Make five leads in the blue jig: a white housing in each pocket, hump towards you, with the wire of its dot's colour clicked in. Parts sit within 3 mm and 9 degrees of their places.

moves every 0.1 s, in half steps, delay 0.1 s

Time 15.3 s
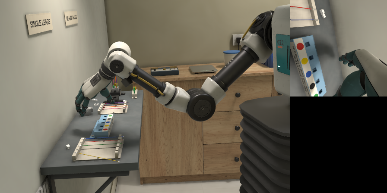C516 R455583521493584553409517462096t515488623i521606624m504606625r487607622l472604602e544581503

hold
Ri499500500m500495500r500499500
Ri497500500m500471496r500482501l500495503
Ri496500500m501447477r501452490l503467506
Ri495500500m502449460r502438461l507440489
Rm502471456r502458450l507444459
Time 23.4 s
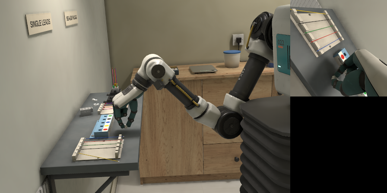C516 R482597506493599516405499468000t515537624i516557625m506544567r490542559l478540554e568599502

R509512502m500500501r500500501
hold
hold
hold
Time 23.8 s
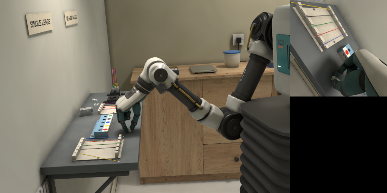C516 R483599506494599516405500468000t515536624i516557626m506544567r490542560l478540554e569600503

Rt500502499i500498499
Rt500501500i500501500
Rt500498500i500502500
Rt500496500i500504500
Rt500495500i499504500
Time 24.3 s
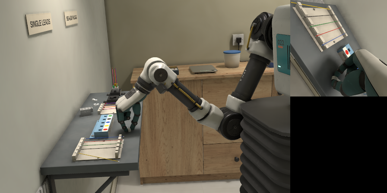C516 R483599506494599516405500468002t515534624i516559626m506544568r490542560l478540554e569599503

Rt500497500i499504500m500500501r500500501l500500501
Rm500499503r500499503l500500502
R501498498i500501500m500499504r500498503
Rm500499504r500498503l500500502
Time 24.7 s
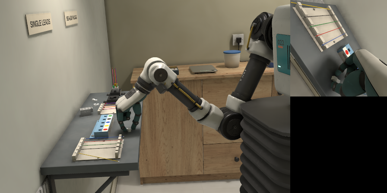C516 R483599506494599516405500468006t515532624i515563626m506543570r490541563l478540556e569599503

Rm500500502r500500502
Rm500500502r500500502l500500502
Rm500501502r500500502
hold
R502494500t500499500l501499502
R500490500
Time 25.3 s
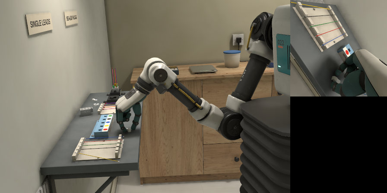C516 R483599506494599516405500468007t515531624i516563626m507544574r490540566l478540558e569599503

R497482505500504500500
R487472522500514502500
R474462544501524504500
R454462573501540506500
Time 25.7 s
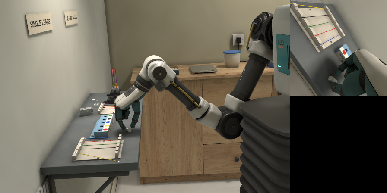C516 R481595509494598516404499473008t514530624i516563626m507544574r490540566l479539560e565598506

R438464598500554508500
R430474614498560509500
R428482623494564510500
R431490627491564513500
